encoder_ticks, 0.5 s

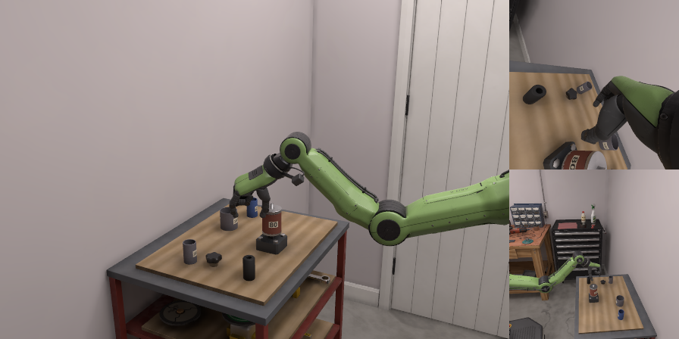R joints 64 -2 68 -89 -28, 741 -153 143, 17 -26 -95, 92 40 5, 37, tips 15 9 125, 15 78 125, 6 44 73, -10 41 65. Torso joints 555. Base. Camera 362 970 647, 29 -91 -31, -95 -30 -1
2779,2029,2825,1034,1732,37,15,9,125,15,78,125,6,44,73,-10,41,65,555,0,0,2048

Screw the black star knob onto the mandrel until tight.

2702,1956,2807,1237,1372,36,15,11,125,15,82,126,6,43,74,-10,41,66,555,0,0,2048
